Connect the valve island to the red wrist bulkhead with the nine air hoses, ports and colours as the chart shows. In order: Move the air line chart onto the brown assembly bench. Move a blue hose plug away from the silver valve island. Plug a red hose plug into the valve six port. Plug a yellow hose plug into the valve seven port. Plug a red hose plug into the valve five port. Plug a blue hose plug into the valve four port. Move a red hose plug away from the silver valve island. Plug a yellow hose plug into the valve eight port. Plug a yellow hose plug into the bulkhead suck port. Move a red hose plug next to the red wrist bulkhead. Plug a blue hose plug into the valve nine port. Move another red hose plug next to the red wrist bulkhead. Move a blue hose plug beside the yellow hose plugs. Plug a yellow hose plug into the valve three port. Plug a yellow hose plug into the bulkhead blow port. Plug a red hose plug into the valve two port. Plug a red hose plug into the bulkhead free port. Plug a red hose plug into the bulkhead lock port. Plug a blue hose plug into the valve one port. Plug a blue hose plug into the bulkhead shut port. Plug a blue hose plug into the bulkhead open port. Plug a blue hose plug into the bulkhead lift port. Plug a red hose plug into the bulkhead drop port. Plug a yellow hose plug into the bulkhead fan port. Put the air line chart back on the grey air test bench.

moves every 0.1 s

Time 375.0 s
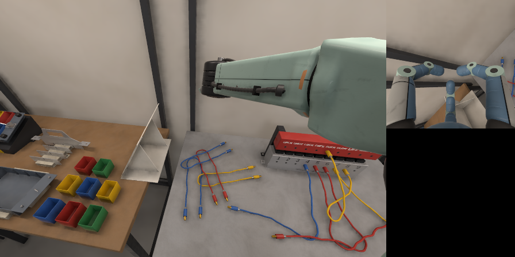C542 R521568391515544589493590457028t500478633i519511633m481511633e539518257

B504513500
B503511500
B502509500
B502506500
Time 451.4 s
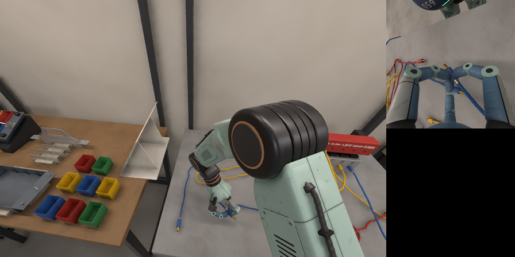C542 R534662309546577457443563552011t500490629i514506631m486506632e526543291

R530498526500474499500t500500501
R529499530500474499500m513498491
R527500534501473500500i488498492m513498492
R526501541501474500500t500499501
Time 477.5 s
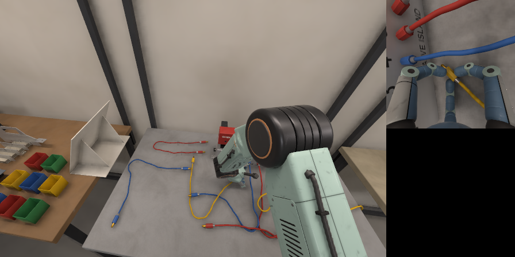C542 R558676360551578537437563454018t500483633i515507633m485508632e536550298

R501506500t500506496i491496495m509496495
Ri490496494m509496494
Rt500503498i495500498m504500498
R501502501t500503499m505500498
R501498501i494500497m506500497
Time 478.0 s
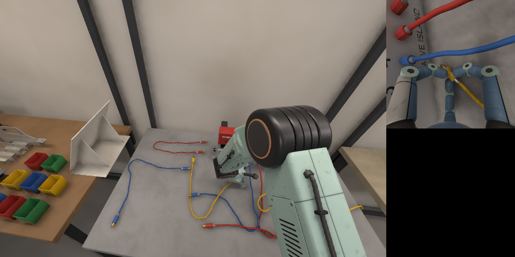C542 R558676360551578537437563454014t500485630i514505631m485506631e536550299

R501494501m507499497
R500490500t500502500i492498496m508498496
R499486500i491498495m509497495
R500485500i490498494m510497494
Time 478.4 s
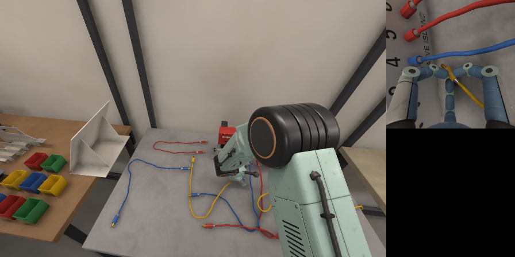C542 R558673359551578537437563454013t500487630i514506632m486506632e536547296

R500491500i491498494
Ri492499495m508498495
Rt500499501i493500496m507499496
hold
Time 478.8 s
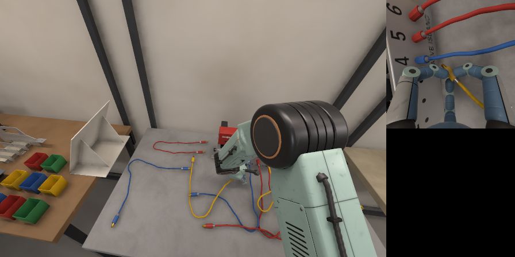C542 R558670360551578537437563454013t500487630i514506632m486506632e536546295

R499499499i492499495m508499495
R495497498499497497500t500503499i488497492m512497492
R489493496497493494500t500504497i486496490m514496490
R485489492495488490500t500504498
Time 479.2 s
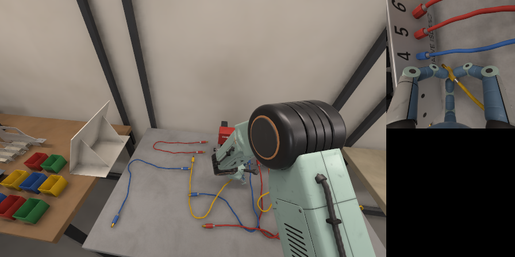C542 R556669359552577538441564452013t500487631i514506632m486506632e534545294

R485486488494484485500
R496487487493482483500t500502500
R508489489493481483500t500501501
R510491494495480484500t500500501i486497490
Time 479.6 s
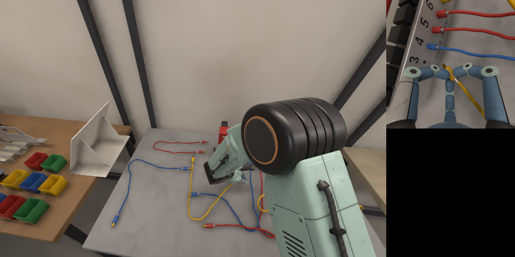C542 R553663354558569544470568434012t500489629i514506632m486506632e531542291

R506493498496479485500m514497490
R500495500496478486500i487498491m514498491
R497496502497477488500t500499501
R497499506497478490500
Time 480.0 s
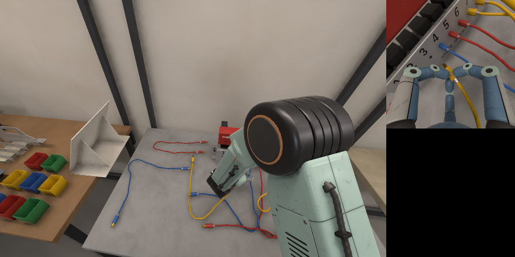C542 R555660354555559559509566425012t500489630i514506632m485506632e532541290

R499502510498482492500
R503507514499490495500t500499501
R507511517500498499500i486498491m514498490
R507510515m515498490
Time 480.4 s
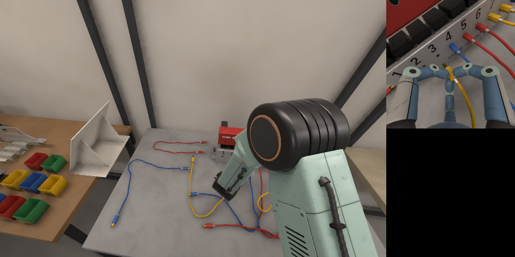C542 R555662360548556568531562428013t500487631i514506632m485506632e534544293

R505506511500501501500
R502503505i486497490
hold
Rt500500501
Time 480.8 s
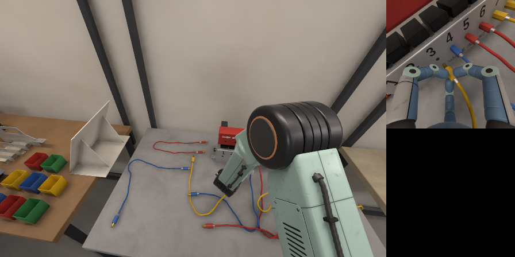C542 R557664363548556567529562427013t500487631i514506631m485506632e535546295

Ri486498491
Rm515499490
hold
Ri487498491
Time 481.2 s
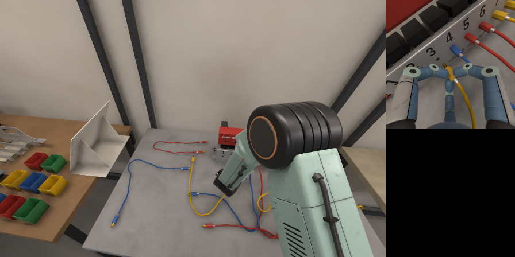C542 R557664363548556567529562427013t500487631i513506631m485506632e535546295

R500498503t500499500
R499495506t500499501
R499494507m515500491
R499495507i485497490m516499489
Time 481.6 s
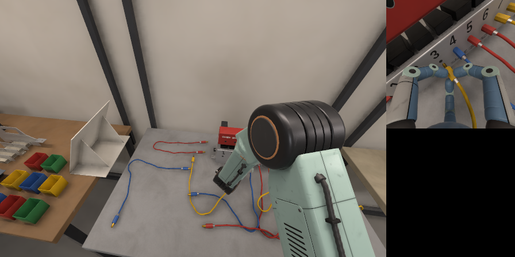C542 R556662365548556567529562427014t500486632i514506631m485506631e535545295

R500499506t500501500
R501503505i486498491m515499490
R501504504
R500503503
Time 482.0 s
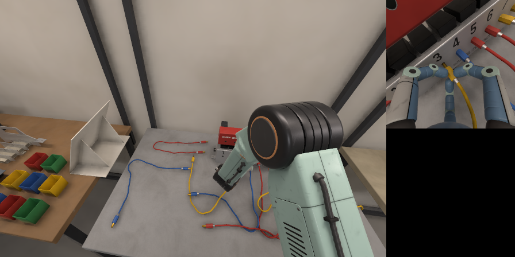C542 R557663368548556567529562427014t500486632i514506631m485506631e535546295

R500503502i487498491m515500490
hold
R501501502
R501500503i486497491
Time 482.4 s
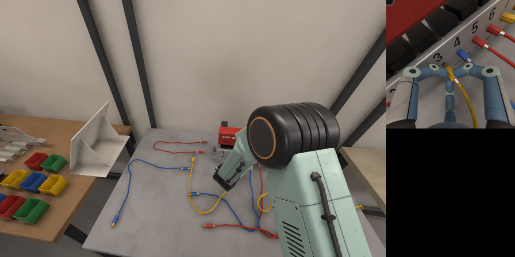C542 R557663368548556567529562427014t500486632i514507631m486506631e535547296

Rm515499490
Rt500501500i485496490m517498489
Rt500501499i484495489m517497488
Rt500502499
